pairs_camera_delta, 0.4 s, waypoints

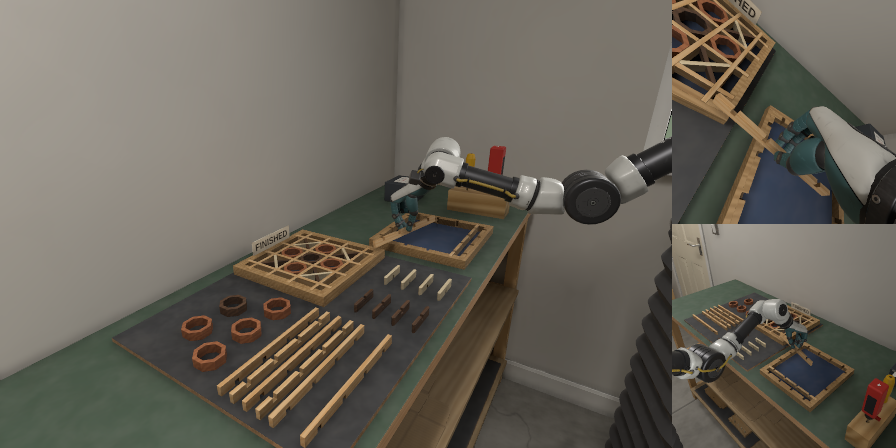R 190 7 1067, 12 92 37, -75 -16 64, 3, tips 15 40 124, 21 59 127, 3 57 126, -10 40 66, -21 39 60. Base. Camera 469, -2 -93 -36

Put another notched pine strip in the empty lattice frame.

position x=-2 y=+1 z=-4 rotation rx=+0.2 ry=+0.0 rz=-0.1 grip=-2 thumb thumb_x=+1 thumb_y=+13 thumb_z=-4 index index_x=+0 index_y=-6 index_z=-2 middle middle_x=+1 middle_y=-7 middle_z=-3 ring ring_x=+0 ring_y=-1 ring_z=+0 little little_x=-1 little_y=+0 little_z=+0 | base forward=+1 left=-9 turn_left=-1.0
